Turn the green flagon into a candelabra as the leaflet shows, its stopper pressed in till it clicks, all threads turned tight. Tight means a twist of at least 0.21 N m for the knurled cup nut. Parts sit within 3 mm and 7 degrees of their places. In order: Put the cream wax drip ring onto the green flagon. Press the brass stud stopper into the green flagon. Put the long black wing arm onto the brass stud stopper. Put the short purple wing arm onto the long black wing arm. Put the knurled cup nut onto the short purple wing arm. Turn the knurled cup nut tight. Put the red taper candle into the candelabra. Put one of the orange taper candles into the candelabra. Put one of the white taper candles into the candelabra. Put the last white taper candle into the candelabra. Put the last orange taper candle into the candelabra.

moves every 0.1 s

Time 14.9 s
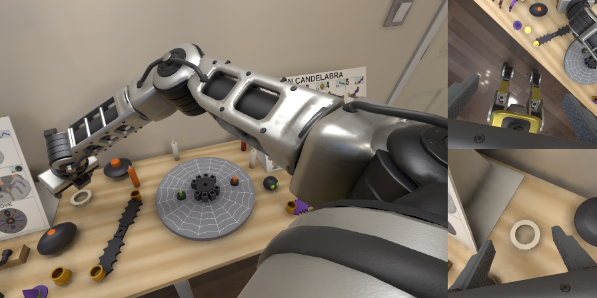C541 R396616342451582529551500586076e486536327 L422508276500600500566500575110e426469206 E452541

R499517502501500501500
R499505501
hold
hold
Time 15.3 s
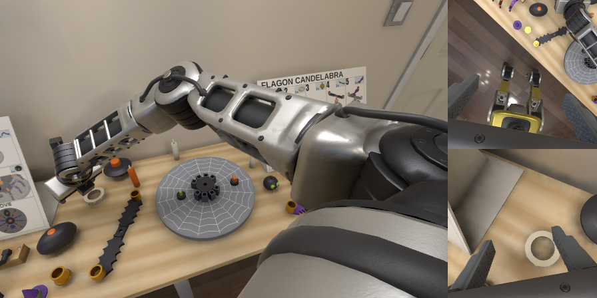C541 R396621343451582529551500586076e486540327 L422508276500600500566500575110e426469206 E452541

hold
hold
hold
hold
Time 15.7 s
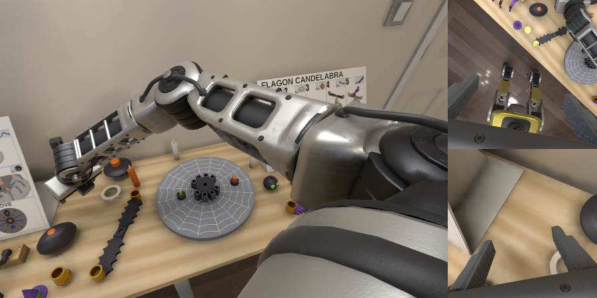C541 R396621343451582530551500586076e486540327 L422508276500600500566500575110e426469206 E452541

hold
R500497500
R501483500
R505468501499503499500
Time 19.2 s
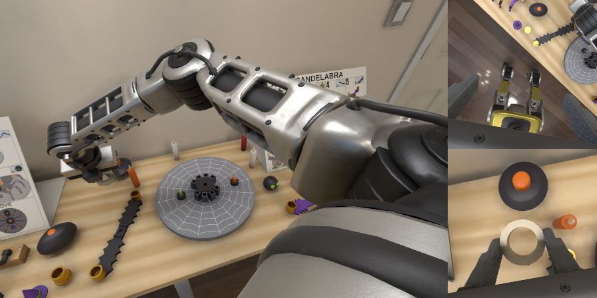C541 R417612349485591538594501535053e489533330 L423508276500600500566500575110e426469206 E452541

R525460502500509499500e521468513
R539474504500512499500e529476516
R550488505500514500500e536482518
R556495506500514500500e538486517
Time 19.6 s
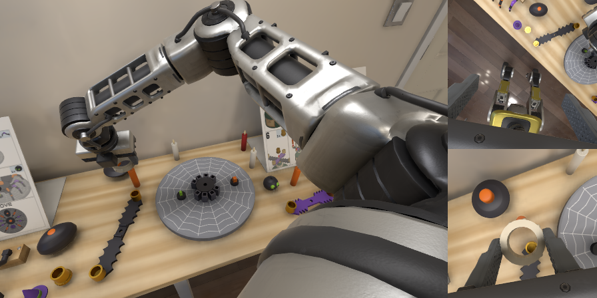C541 R435602351492591540598501518053e501522337 L422508276500600500566500575110e426469206 E452541

R557496505499514499500
R556496505499515499500
R556497505500515499500e544500512
R556497505500514500500e546505510
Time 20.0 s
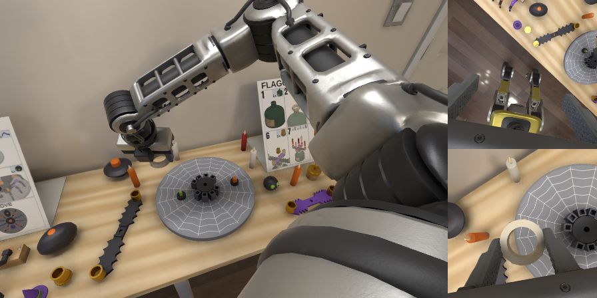C541 R459600353501591541600500497053e520518343 L422508276500600500566500575110e426469206 E452541

R556497505500514500500e549504507
R556497505500514499500e550508504
R556497504500514499500e550511500
R556496504500514499500
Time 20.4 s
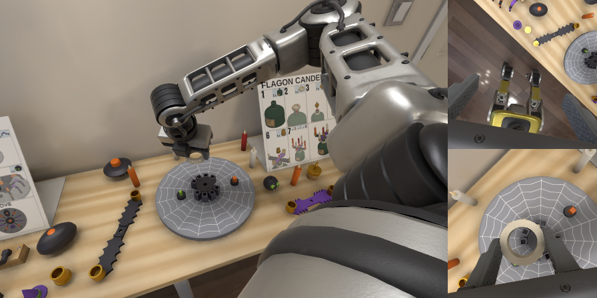C541 R483598355509591540597500476053e542521345 L422508276500600500566500575110e426468206 E452541

R556496504500514500500
R555496504500514500500e552515488
R555496505500514499500e552517483
R556496505500514499500
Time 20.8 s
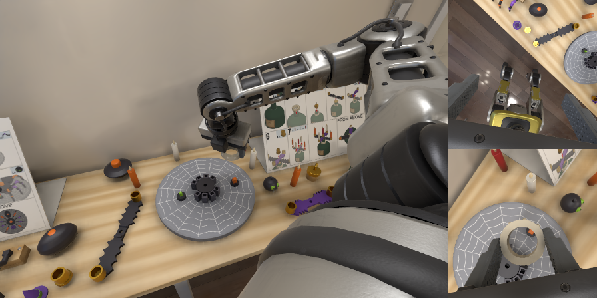C541 R508596357517591537590500456053e565527340 L422508276500600500566500575110e426468206 E452541

R555496504500514499500
R555495504500514500500
R555496503500514500500
R555496504500514499500
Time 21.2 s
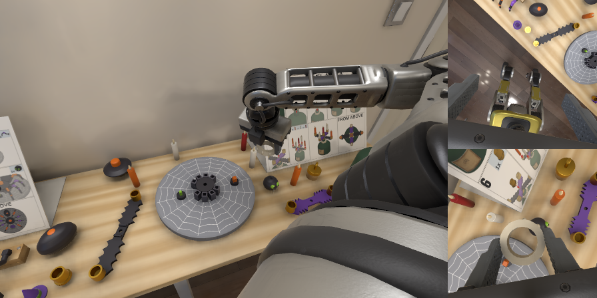C541 R532594359524592532579501438053e586535326 L422508276500600500566500575110e426469206 E452541

R554496504500514499500
R554496503500514499500
R555496503500514499500e523515463
R555496504500514500500e519514464
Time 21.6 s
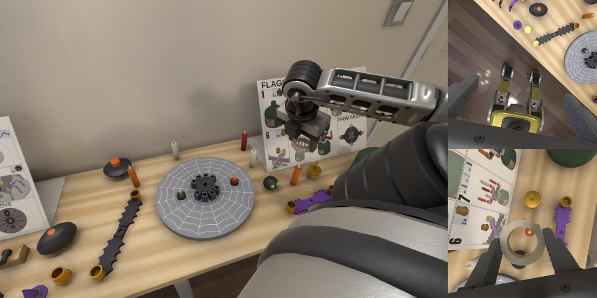C541 R556592361531592526564500423053e599542309 L422508276500600500566500575110e426469206 E452541

R554496504500514500500e515509468
R554496503500514499500e513499472
R554496503500514499500
R554495504500513500500
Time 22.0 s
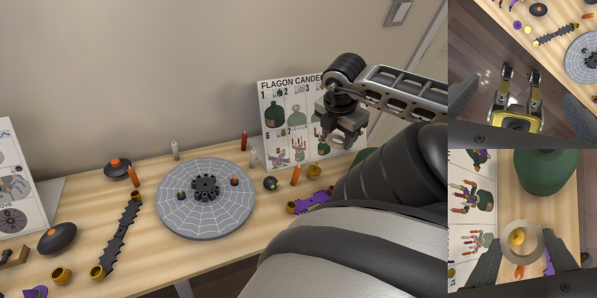C541 R580591362536592518546500411053e604544297 L422508276500600500566500575110e426469206 E452541

R554495504500513500500
R554496503500514499500e504502486
R554496503501514499500e502503491
R553497503501513499500e501502495
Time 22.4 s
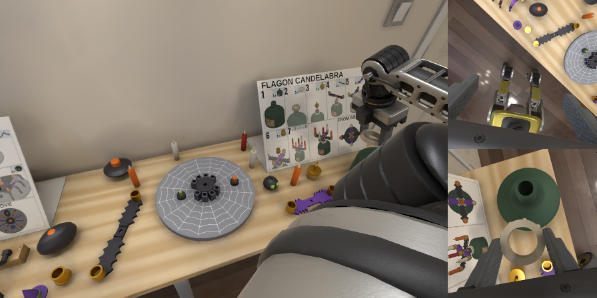C541 R604589364539591511527500404053e606544290 L422508276500600500566500575110e426469206 E452541

R551499503500513499500
R542504503500511500500
R530508502500508500500
R515506501500504499500
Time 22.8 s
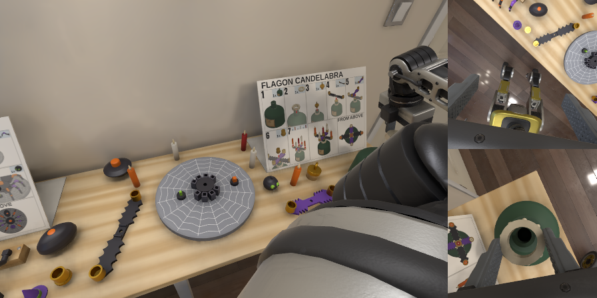C541 R621591365540592504512499401053e606543290 L422508276500600500566500575110e426469206 E452541

R504502501
hold
hold
R501507500
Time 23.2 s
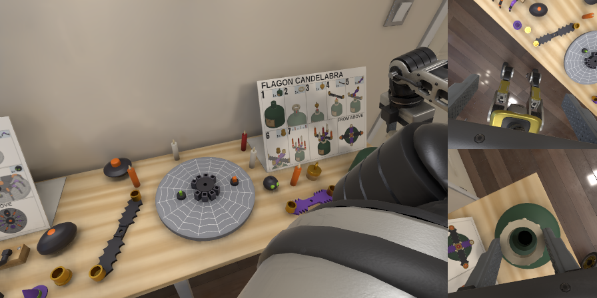C541 R621591365541591505512500401053e606543291 L422508276500600500566500575110e426469206 E452541

R503514500e499506500
R502513500
R500508501
R500505500
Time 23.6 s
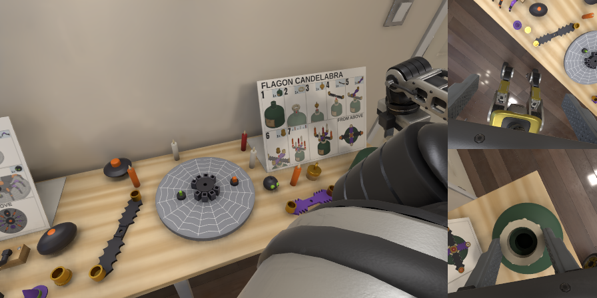C541 R622596365541591505512500401053e606545291 L422508276500600500566500575110e426469206 E452541

R500506500
hold
R500506500500500501500
hold
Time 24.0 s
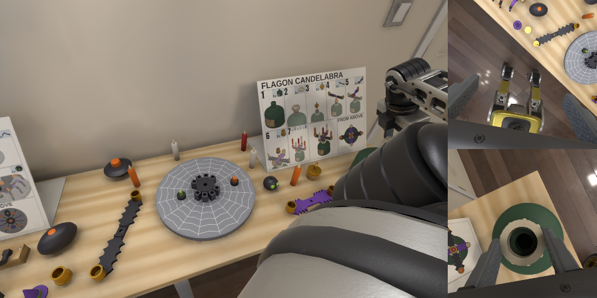C541 R622596365541591505512500401053e606545291 L422508276500600500566500575110e426469206 E452541

hold
R499496500
R499489500
R500489499
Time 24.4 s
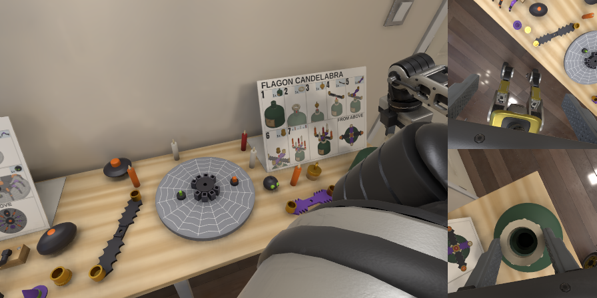C541 R622593365540591505512500401053e606544291 L422508276500600500566500575110e426469206 E452541

hold
hold
hold
R501504501501500494500
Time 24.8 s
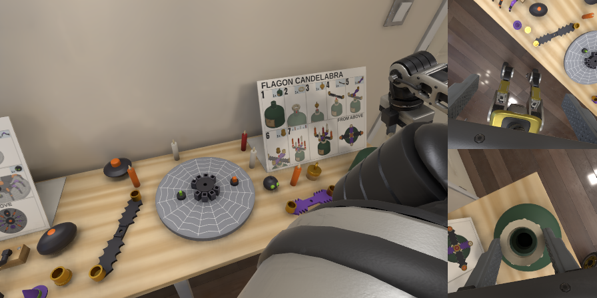C541 R622593365541591505512500401053e606544290 L422508276500600500566500575110e426469206 E452541

R501507500501500490500e500500500
R500508500501500493500e499504502
R500507500e499504502
R501506500
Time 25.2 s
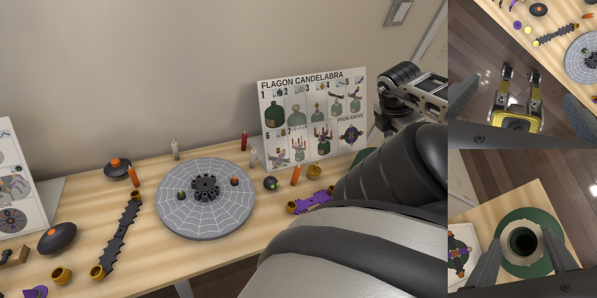C541 R622596365549587506512500401053e606545291 L422508276500600500566500575110e426469206 E452541

R501506499
hold
R501506499499500500500
hold
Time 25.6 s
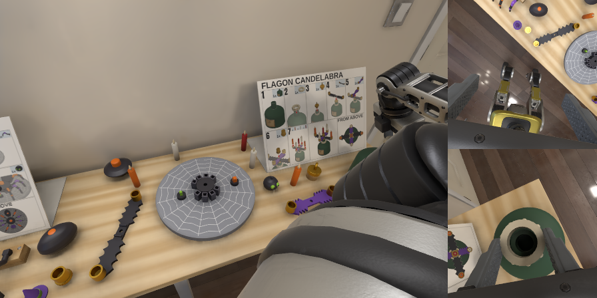C541 R622596365550587506512500401053e606544291 L422508276500600500566500575110e426469206 E452541

hold
R500498499
R500490499
R501490500
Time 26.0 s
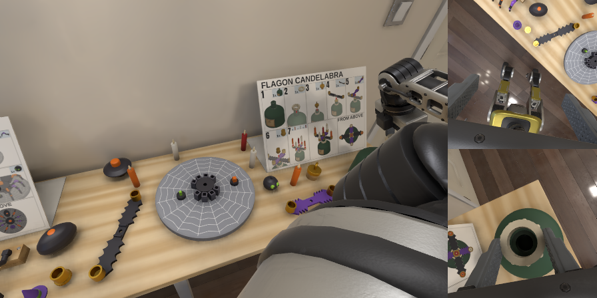C541 R622593365549587506512500401053e606544290 L422508276500600500566500575110e426469206 E452541

R500495500
hold
hold
R499502500502500497500
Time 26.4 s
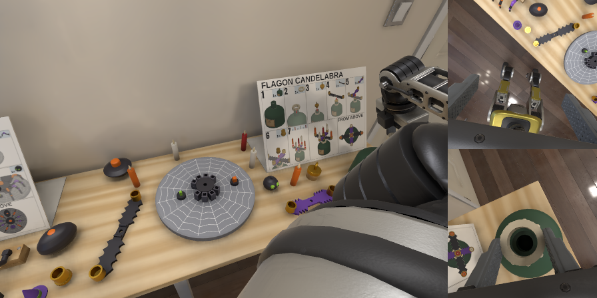C541 R622593365550587506512500401053e606543291 L422508276500600500566500575110e426469206 E452541

R497504500503500494500
R497505500502500495500
R499505500
R501504500
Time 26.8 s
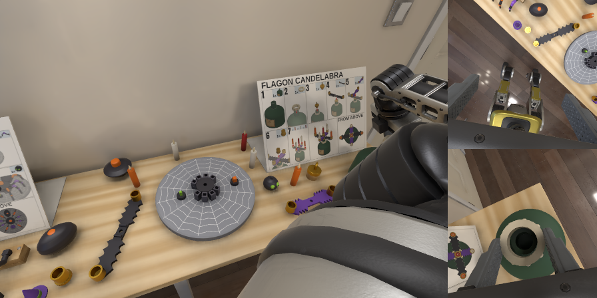C541 R621595365554583508512502401053e607543290 L422508276500600500566500575110e426469206 E452541

R501502500
R500502500
R500502500
R501502500500500501500
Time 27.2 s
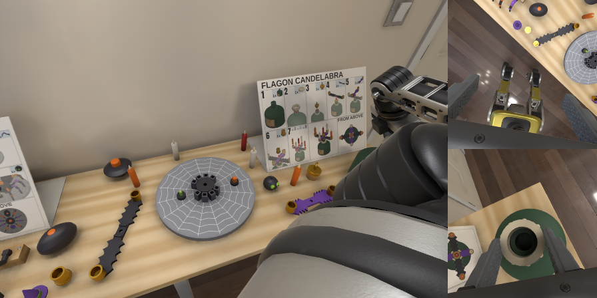C541 R621596365554584508512502401053e607543290 L422508276500600500566500575110e426469206 E452541

R501502500
R500503500500500502500
Re499506500
R500501500
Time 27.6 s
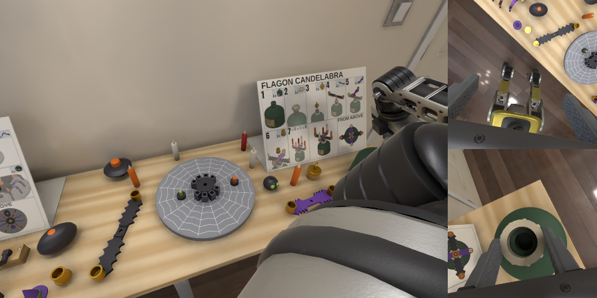C541 R621597365552585508512503401053e606544290 L422508276500600500566500575110e426469206 E452541

hold
hold
R500508500
R500516500500500501500
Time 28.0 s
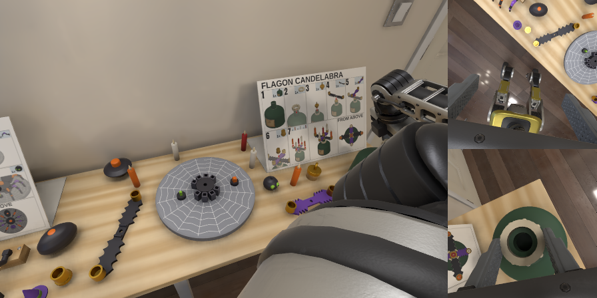C541 R621599365552585508512502401053e606545290 L422508276500600500566500575110e426469206 E452541

R499519500
R499518500
R500511500
R500503500
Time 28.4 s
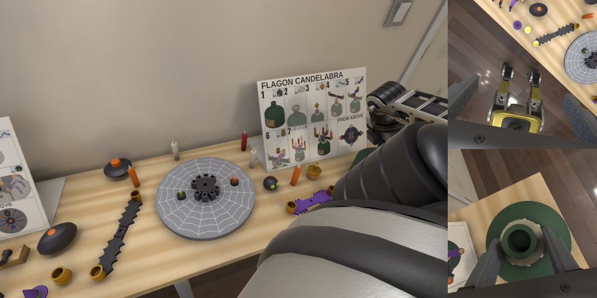C541 R621605365552585508512502401053e606546291 L422508276500600500566500575110e426469206 E452541

hold
hold
R500501500500500500519
hold
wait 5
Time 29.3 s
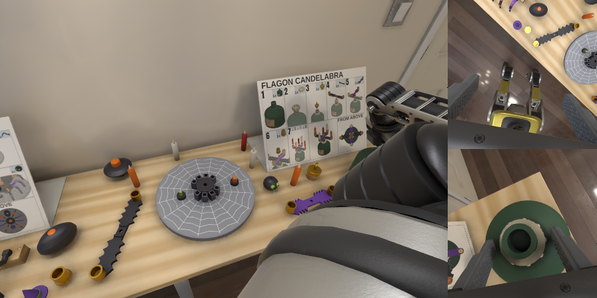C541 R621605365552585508512502401072e606545291 L422508276500600500566500575110e426469206 E452541

hold
R498491500e500501499
R495475500498500501500e500498502
R481474501497500505497
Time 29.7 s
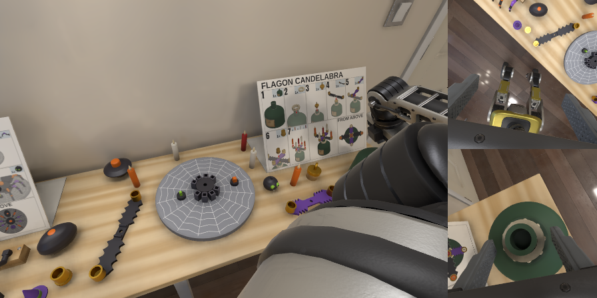C541 R620600365551586507512501401072e606545291 L422508276500600500566500575110e426469206 E452541

R461488502497500512500
R447503504498500516497e495507512
R443512504498500517500e494511512
R443517503498500518500e493510514
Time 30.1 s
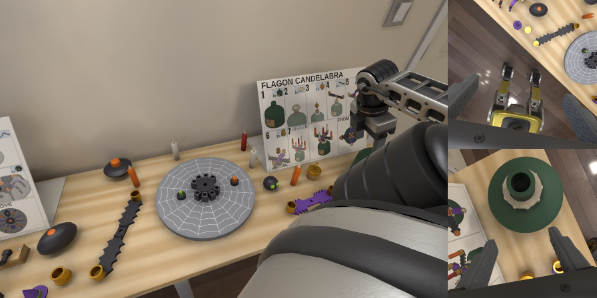C541 R600600366532595504512501401068e604547295 L422508276500600500566500575110e426469206 E452541

R445519503497501518500e493510513
R449524503498500518500e493510512
R455533502498500518500e493512508
R468536502499500514500e494511506
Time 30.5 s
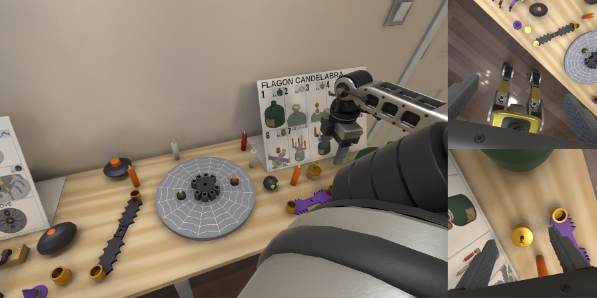C541 R578611367506600500512500401068e601552300 L423508276500600500566500575110e426469206 E452541

R484534501500500507500e496508504
R495525500e498505501
R499512500
hold
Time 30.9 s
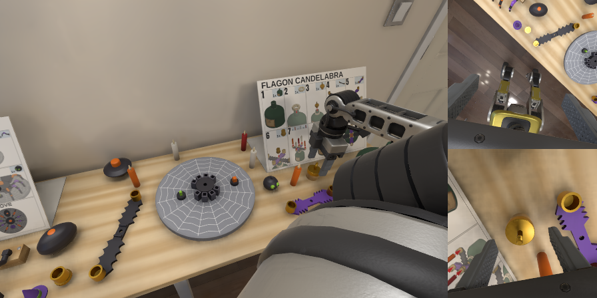C541 R573621367500600500512500401068e600554301 L422508276500600500566500575110e426469206 E452541

hold
hold
R501509502500500500496
R501518503500500500486
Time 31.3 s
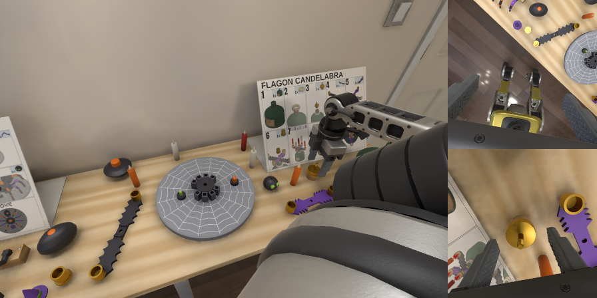C541 R573624368500600500512500401054e600554302 L422508276500600500566500575110e426469206 E452541

R501520503
R500517501500500500500e497505503
R500509500
hold
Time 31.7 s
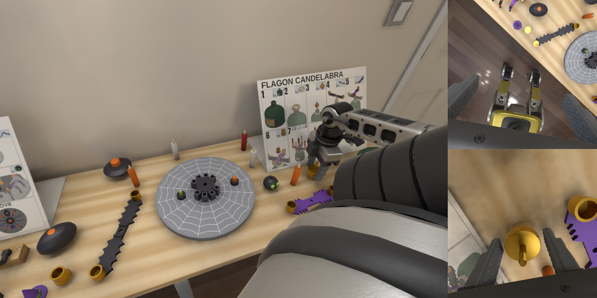C541 R573629368500600500511500401054e598555304 L422508276500600500566500575110e426469206 E452541

R500500500
R500500500500500500475
hold
R500500500
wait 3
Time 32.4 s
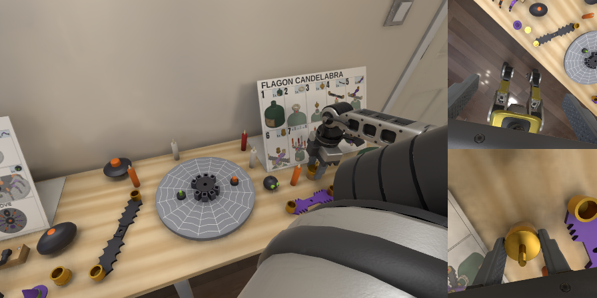C541 R573629368500600500511500401041e598555304 L422508276500600500566500575110e426469206 E452541

R500485500
R500469500
R501458499e505493494
R503453499500501500500e504496494
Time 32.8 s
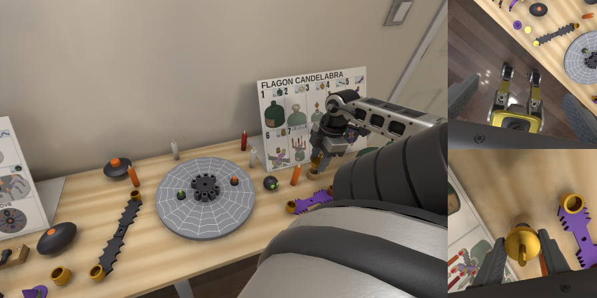C541 R574618368500600500512500401041e600553302 L422508276500600500566500575110e426469206 E452541

R511454499500505500500e504497493
R520458498499509500500e503497495
R530464498499513500500e504497492
R536470498500516500500
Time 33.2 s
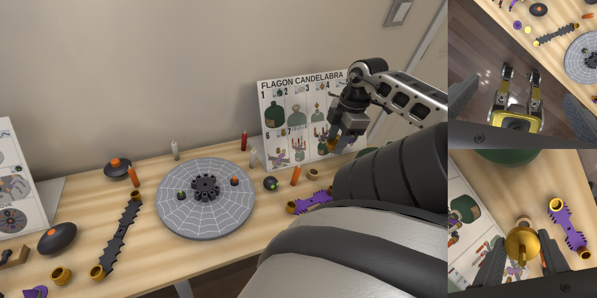C541 R582600368500600500499500400041e602552299 L422508276500600500566500575110e426469206 E452541

R540476497500517500500e507487491
R543479496500516499500e508480492
R544481496500516499500e506483494
R544483497500517500500e504487495
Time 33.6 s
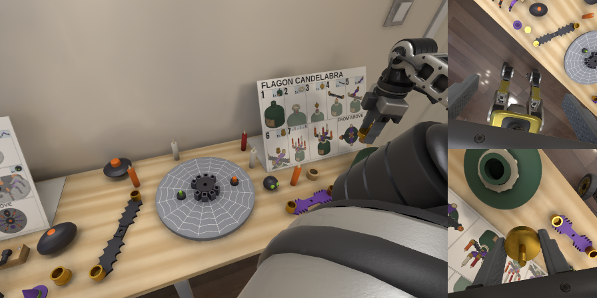C541 R600590366500600500474500403041e605545295 L422508276500600500566500575110e426469206 E452541

R545488497500516500500e502492499
R543494497500515499500e500497501
R533503497500513499500
R522511498500510499500
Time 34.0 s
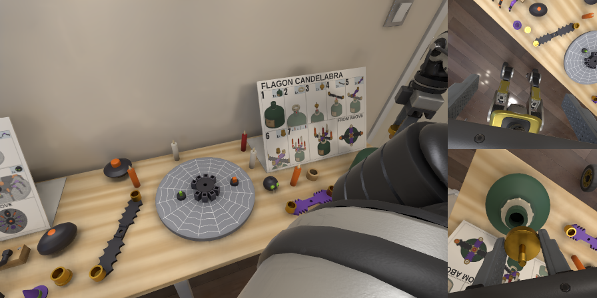C541 R618588365499600500453500412041e605543295 L423508276500600500566500575110e426469206 E452541

R512509499500505499500
hold
R500500500500500500500
R499500500
hold
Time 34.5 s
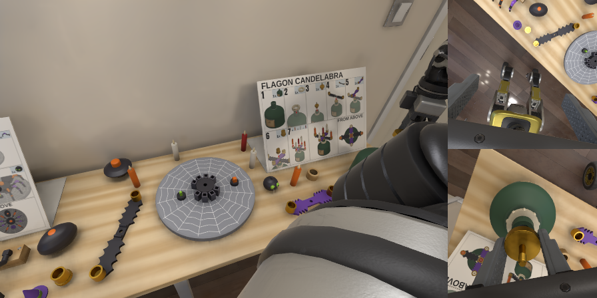C541 R621590365500600500448500414041e605544295 L422508276500600500566500575110e426469206 E452541

R499503500
R499507500
R499508500
R500506500
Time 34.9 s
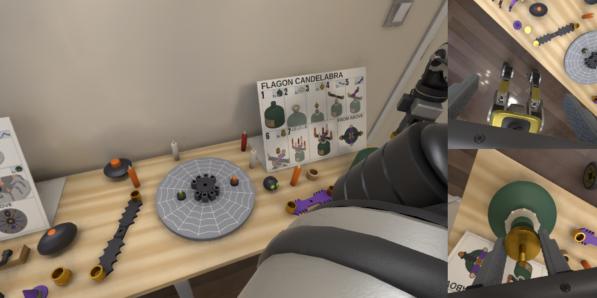C541 R621593365500600500449500414041e605544295 L422508276500600500566500575110e426469206 E452541

R500505500
R500506500
R500510500
R500513500
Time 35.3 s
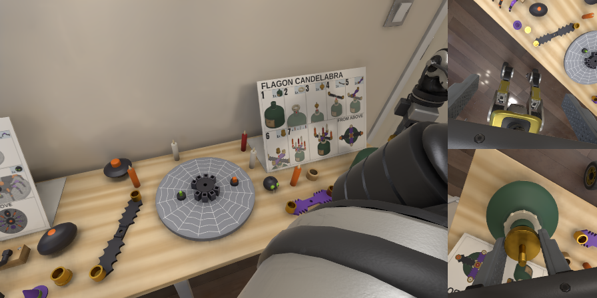C541 R621596365500600500449500414041e605545295 L422508276500600500566500575110e426469206 E452541

R500508500
hold
hold
R500505500
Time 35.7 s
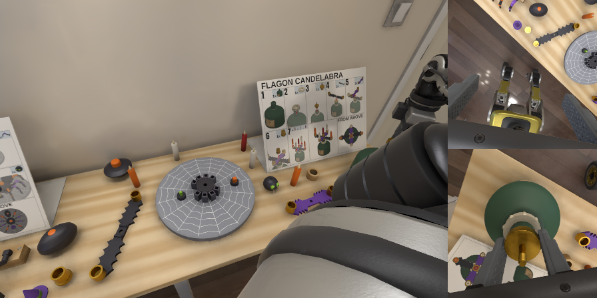C541 R621598365500600500449500414041e605546294 L422508276500600500566500575110e426469206 E452541

R500508500
R500512500
R500515500e499507500
R500515500e499508499
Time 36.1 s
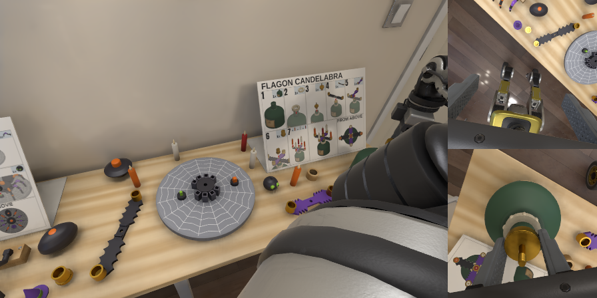C541 R621598366501600501449501414041e605546296 L422508276500600500566500575110e426469207 E452541

R500514500
R500508500
R500502500
R500498500
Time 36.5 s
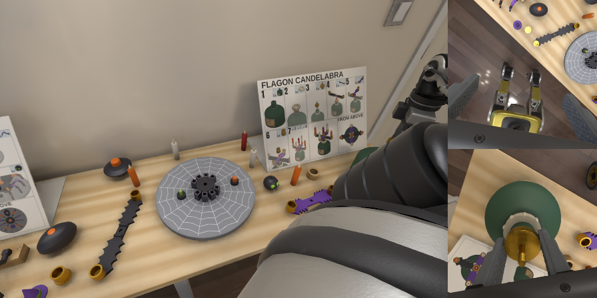C541 R621598365501600501449501414041e605546294 L422508276500600500566500575110e426469206 E452541

R500496500
hold
hold
R500498500
R500500500499500501517
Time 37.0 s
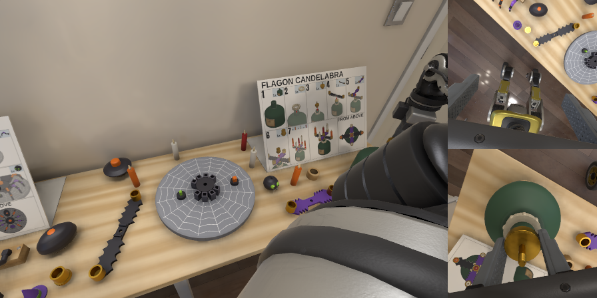C541 R621598365500600500449501414044e605546294 L423508276500600500566500575110e426469206 E452541

hold
hold
R499500500500500500500
R499497500
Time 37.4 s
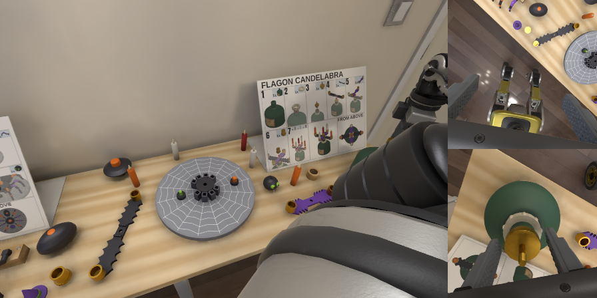C541 R621598365500600500449500414058e605545294 L422508276500600500566500575110e426469206 E452541

R498483499
R493468498500498500500e502492499
R482461496500492500500e503488495
R471464493500487500497e505480490
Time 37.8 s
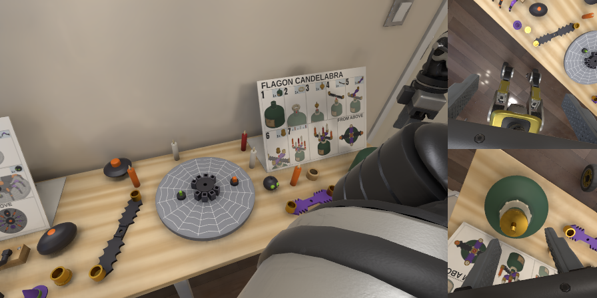C541 R615584363500600500456500410058e606542293 L423508276500600500566500575110e426469206 E452541

R459480490500485500500e506477487
R451497488500484500500e505485486
R447506487499484501500e503496490
R447508487499485501497e501503495
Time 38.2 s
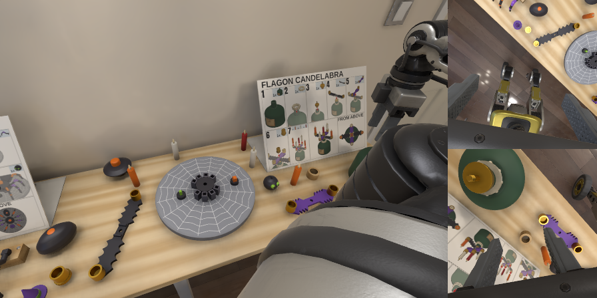C541 R594582358501600500478500402052e608535288 L422507276500600500566500575110e426468206 E452541

R447508487500485501500e500504499
R447508487500484501500e499504503
R447509487499484501500e497502511
R446508489500485501497e496500515
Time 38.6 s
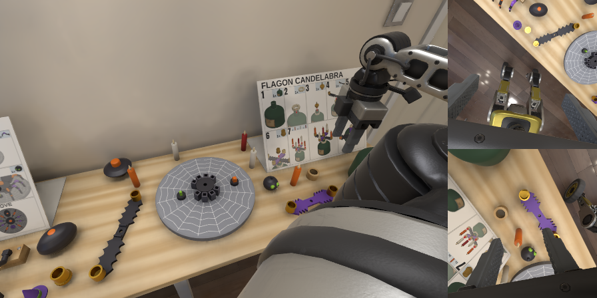C541 R571586352500600500502500400049e607536290 L422508276500600500566500575110e426468206 E452541

R447508488500485500500e495502518
R447508487500484500500
R447508488500484501500
R448508487500485501497
